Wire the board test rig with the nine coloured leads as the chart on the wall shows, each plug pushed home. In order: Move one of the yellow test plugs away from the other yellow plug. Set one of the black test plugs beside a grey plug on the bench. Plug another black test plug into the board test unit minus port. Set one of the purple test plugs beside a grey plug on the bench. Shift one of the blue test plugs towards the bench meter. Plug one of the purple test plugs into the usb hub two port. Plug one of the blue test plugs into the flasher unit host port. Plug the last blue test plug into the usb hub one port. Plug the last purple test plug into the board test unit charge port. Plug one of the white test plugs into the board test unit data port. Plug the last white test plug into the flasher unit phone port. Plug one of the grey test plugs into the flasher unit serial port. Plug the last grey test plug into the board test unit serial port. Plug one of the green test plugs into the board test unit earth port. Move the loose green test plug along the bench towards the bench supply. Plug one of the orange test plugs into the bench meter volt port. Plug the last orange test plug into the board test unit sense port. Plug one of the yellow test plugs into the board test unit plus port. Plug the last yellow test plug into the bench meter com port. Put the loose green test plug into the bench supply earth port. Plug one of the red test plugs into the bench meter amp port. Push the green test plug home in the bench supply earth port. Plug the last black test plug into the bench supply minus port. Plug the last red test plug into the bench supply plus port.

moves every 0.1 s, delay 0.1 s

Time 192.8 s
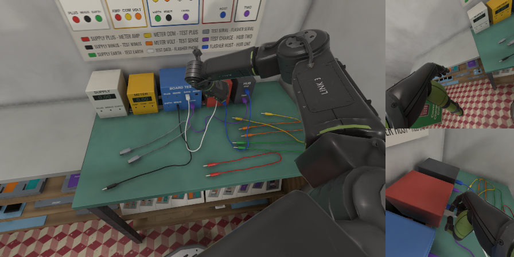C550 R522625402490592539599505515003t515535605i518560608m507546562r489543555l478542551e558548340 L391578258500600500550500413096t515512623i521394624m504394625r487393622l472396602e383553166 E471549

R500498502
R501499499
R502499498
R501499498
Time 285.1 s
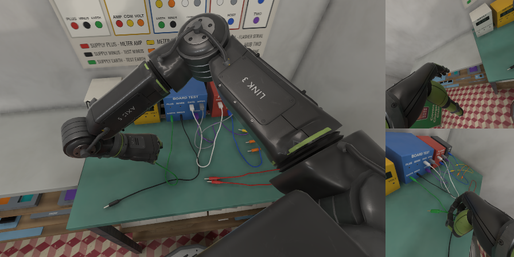C550 R463619325494598519595499532000t518543606i519553608m507545562r490543556l478542551e507539329 L391579257500600500550500413096t515512623i521394624m504394625r487393622l472396602e384553166 E471550

R446519517501484501500e475548485 Le500499499
R450524518501482501500e477547481
R457526516501480501500e481543480
R475529509501477501500e497537491
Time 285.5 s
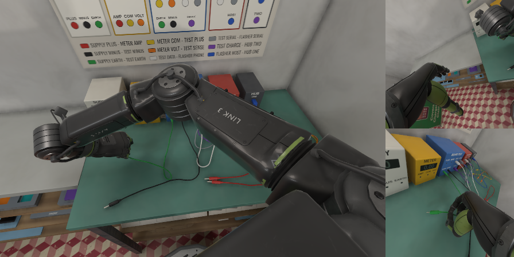C550 R438628332490598516584500555000t518544606i519553608m507545562r490543556l478542551e495557321 L392579257500600500550500413096t515512623i521394624m504394625r487393622l472396602e384553166 E471550

R493532502501475501500e512530503
R503532500501480502500e515528506
R506527499501487502500e515525504
R505518499501494501500t501509494i502490494e508519500
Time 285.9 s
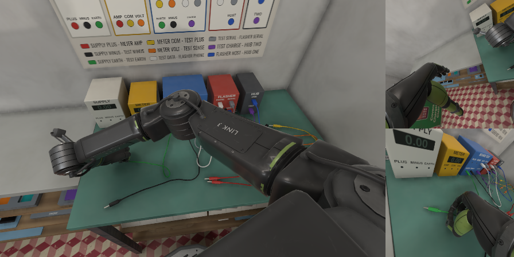C550 R434641332484598512562500578000t518544606i519553608m507545562r490543556l478542551e497571320 L392579257500600500550500413096t515512623i521394624m504394625r487393622l472396602e384553166 E471549

R502509500t501506497i501494497l500500499e503512497
R501504500t501504498i501495497
hold
Rt501505497
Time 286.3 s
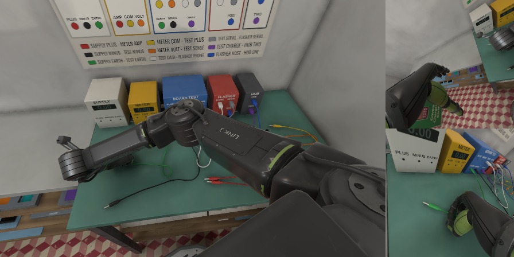C550 R434645332483598513560500580000t518543606i519553608m507545562r490543556l478542550e499577320 L391579257500600500550500413096t515512623i521394624m504394625r487393622l472396602e384553166 E471549

hold
hold
hold
hold
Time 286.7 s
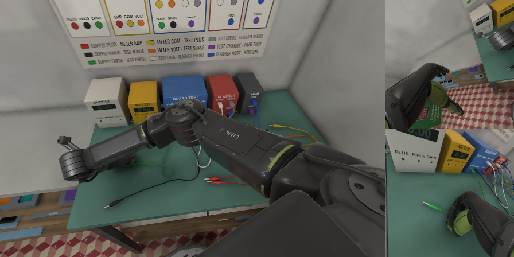C550 R434645332483598513560500580000t518543606i519553608m507545562r490543556l478542550e499577320 L391579257500600500550500413096t515512623i521394624m504394625r487393622l472396602e384553166 E471549

Rt501504498i501496497m500500501r500500501l500500501
Rt500496500i500503499m500499504r500498504l500500503
Rt500487501i499512500m499498508r500496505l501498507
Rt499483500i498516500m499497509r500498508l501498505
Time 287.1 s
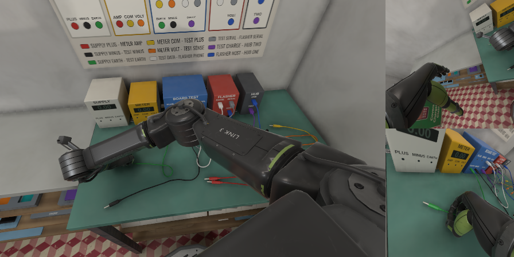C550 R434645332483598513560500580000t518542605i519555607m507545564r490542558l478541552e499577320 L391579257500600500550500413096t515512623i521394624m504394625r487393622l472396602e384553166 E471550

Rt499484501i498513500m500499508r500499506
Rt500488502l500500502
Rt500494501r500500502
Rt500496500m500501501r500500502l500500502
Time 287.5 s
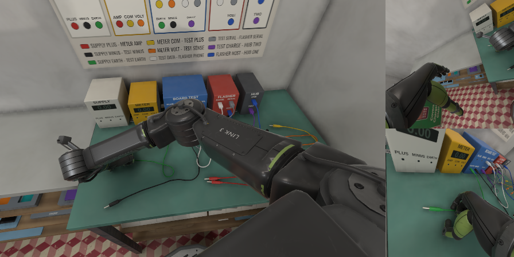C550 R434645332483598513560500580017t517525606i517570607m507543574r490540565l478540557e499577320 L391579257500600500550500413096t515512623i521394624m504394625r487393622l472396602e384553166 E471549

R501498499r500500501
R501493499
R501485500t499500500l501500501e503500502
R502477500t500502500e504499504
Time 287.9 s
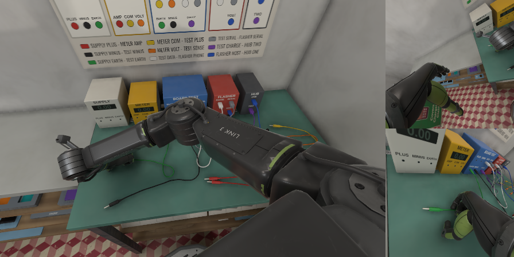C550 R434643332483598513560500580020t517522606i517570607m507544574r490540566l478539559e499576320 L391579257500600500550500413096t515512623i521394624m504394625r487393622l472396602e384553166 E471549

R503471499e504491506
R505467497
R507470495
R508478494e502486506
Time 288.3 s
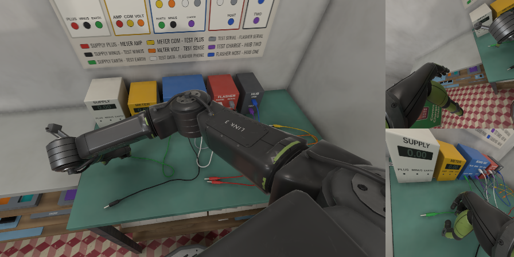C550 R435631331483598513560500580018t517524606i517570607m507544574r490540566l479539559e501573323 L391579257500600500550500413096t515512623i521394624m504394625r487393622l472396602e384553166 E471549

R507486496
R504493498
hold
hold
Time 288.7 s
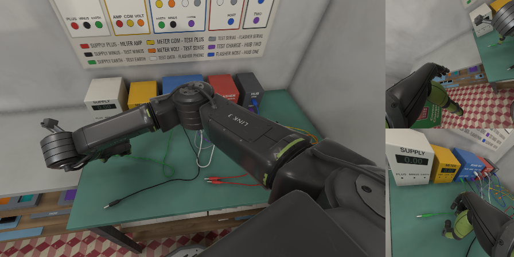C550 R437626330483598513560500580018t517524606i517570607m507544574r490540566l479539559e503569325 L391579257500600500550500413096t515512623i521394624m504394625r487393622l472396602e384553166 E471550

R516499501500497501500t500503500i500497500e514491511
R534499503501493502500t500504500i500495500e529480522
R549499506501491503500e545480527
R559499507501489503500t500503500i500497500e556490525
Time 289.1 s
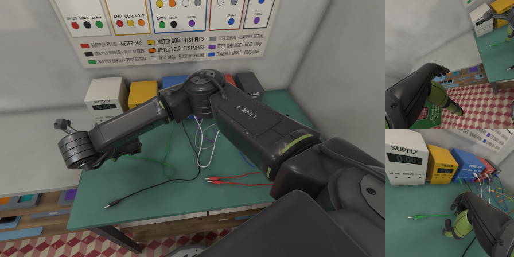C550 R447626331480597513554500584014t517526606i517567608m507544574r490540566l479539559e509565330 L392579257500600500550500413096t515512623i521394624m504394625r487393622l472396602e384553166 E471550

R562499507501488503500i500498500e565496521
R562500506501488502500t500502500e567494515
R561500506501488502500t500500499i500497499m500500499
R560500507501488503500t500501500i500499500m499500500
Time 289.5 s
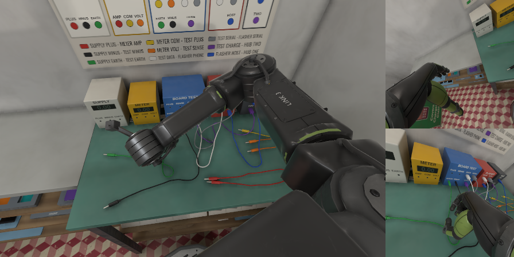C550 R473626334474596510538501593010t517529606i518565608m507544574r490540566l479539559e537561340 L391579257500600500549500413096t515512623i521394624m504394625r487393622l472396602e384553165 E471549

R561500507500489503500t501502499i501496499m500500499r500500499
R562500506500489503500t501500501i500501501m500500501r499500500
R561500506501489503500r499500500
R559499506501489503500t500499501r500500501
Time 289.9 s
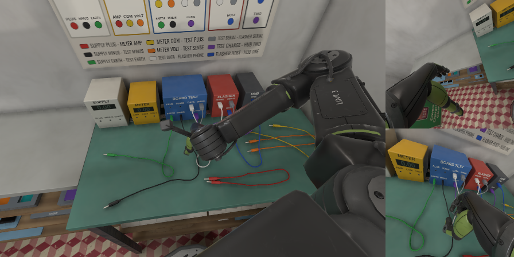C550 R499627338468595505521501598008t518530606i518563608m506544574r490540566l479540559e573557336 L391579257500600500550500413096t515512623i521394624m504394625r487393622l472396602e384553165 E471549

R557499506501489503500
R556500506500489503500
R558500506500489504500
R560501506500489504500
